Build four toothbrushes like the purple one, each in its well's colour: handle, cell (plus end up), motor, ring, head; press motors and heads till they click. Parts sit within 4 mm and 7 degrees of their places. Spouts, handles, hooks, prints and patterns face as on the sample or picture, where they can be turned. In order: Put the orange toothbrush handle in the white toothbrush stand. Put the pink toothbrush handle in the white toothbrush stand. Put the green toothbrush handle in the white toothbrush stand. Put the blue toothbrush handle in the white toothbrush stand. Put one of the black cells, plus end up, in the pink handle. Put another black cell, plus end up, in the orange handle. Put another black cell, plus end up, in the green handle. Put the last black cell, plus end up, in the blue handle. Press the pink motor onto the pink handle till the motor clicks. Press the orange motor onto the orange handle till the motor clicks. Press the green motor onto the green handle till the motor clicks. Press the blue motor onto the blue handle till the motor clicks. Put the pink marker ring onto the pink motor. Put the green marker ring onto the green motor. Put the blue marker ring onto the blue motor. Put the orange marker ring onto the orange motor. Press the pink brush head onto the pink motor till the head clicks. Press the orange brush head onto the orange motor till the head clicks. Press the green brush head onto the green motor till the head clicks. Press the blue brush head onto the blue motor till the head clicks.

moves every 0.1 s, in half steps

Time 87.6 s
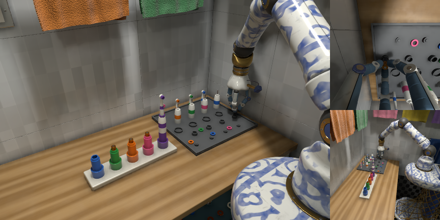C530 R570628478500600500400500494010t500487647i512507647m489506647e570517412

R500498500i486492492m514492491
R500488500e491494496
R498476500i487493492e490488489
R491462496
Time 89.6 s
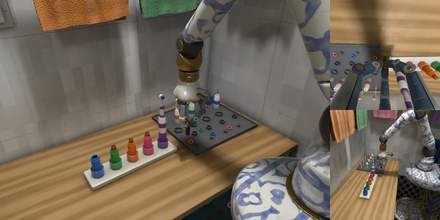C530 R514608418500600501400500493009t500488646i511506646m490506647e550491370

R425488420
R425488420
R425488422
R421488427
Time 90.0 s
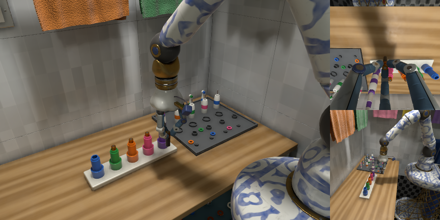C530 R497606400500600500400500493009t500488646i511506646m490506647e546490362

R416488430
R413490435
R410490441500498502500
R402488453e449530481
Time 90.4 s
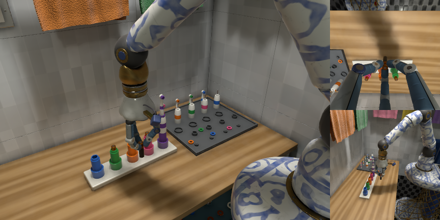C530 R481603387501600500400501493009t500488646i511506646m490506647e538493357

R398488471
R396490497
R398494522
R413502544
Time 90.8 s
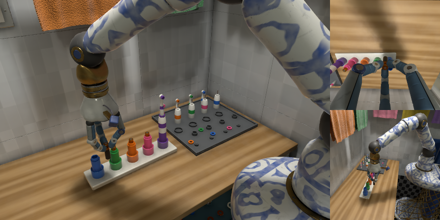C530 R456601384501600500400501492009t500488646i511506646m490506647e525504358

R432510557
R459518550
R480522530501498502500
R493516513
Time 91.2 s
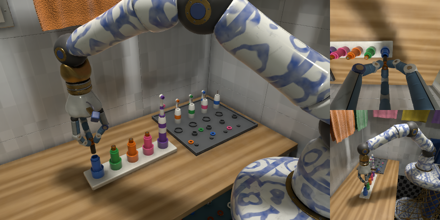C530 R446604393500600499400500492009t500488646i511506646m490506647e517516364

hold
R501500502
hold
Rt500510494i487494493m514493492
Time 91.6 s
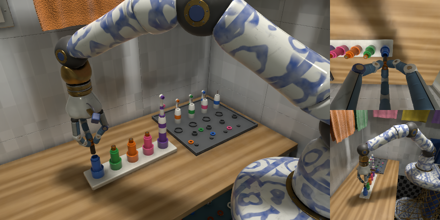C530 R445605393500600500400500492009t500488646i511506646m490506647e516516364

hold
R500504500
R502512500499500498500
R502518499
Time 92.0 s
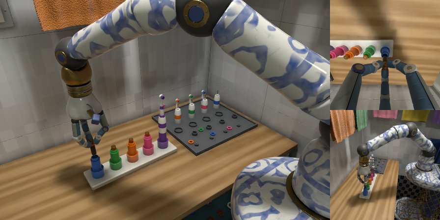C530 R445606393500600500400500492009t500488645i511507646m490506647e516517364

R500516500
R500514500
R500518500
R500522500
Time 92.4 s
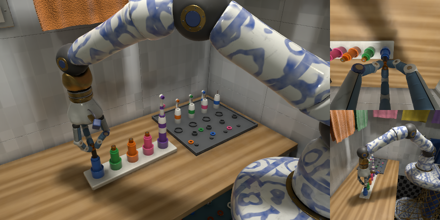C530 R445610393501600499400501492009t500488645i511507646m490506647e515518365

R502526500
R502526500
R500526500
R500518500
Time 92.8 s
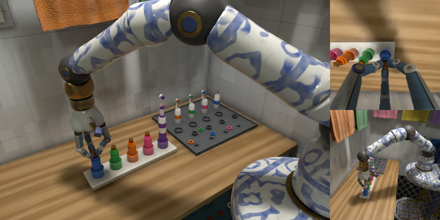C530 R446616393501600499400501492009t500488645i511507646m490506647e514521365

R500508500
hold
hold
Rt500505498i493497497m507496497
Rt500501500i499500500m501500500
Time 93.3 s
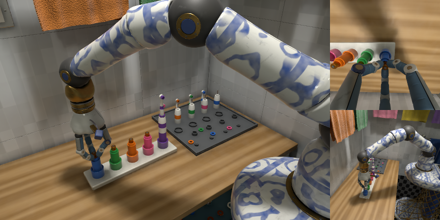C530 R446617393501600499400501492010t500487646i512507646m489506647e513521365

Rt500499500i501500500m499500500
Rt500498499i501501499m499501499
Rt500498499i502501499m499501499
Rt500498500m498501500
